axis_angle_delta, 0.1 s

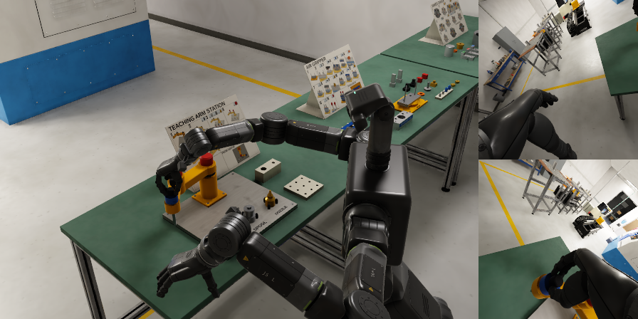R 648 -24 267, 2 -2 -100, 100 0 2, 19, tips 15 27 124, 25 61 125, 7 62 125, -10 43 56, -22 42 51. L 402 479 382, 0 0 -100, -100 1 0, 96, tips 15 12 123, 21 -106 124, 4 -106 125, -13 -107 122, -28 -104 102. Base. Camera 83 1227 1234, 21 -82 -53, -97 -23 -3

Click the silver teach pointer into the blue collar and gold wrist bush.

right position: -0.1 0.0 0.0; rotation: -0.63 0.77 -0.02 0.1; gripper: 2.2; thumb: 0.0 -0.2 0.0; index: 0.0 0.3 0.0; middle: 0.0 0.3 0.0; ring: 0.0 0.0 0.0; little: 0.0 0.0 0.0
left position: 0.0 0.0 0.0
base: 0.0 0.0 0.0
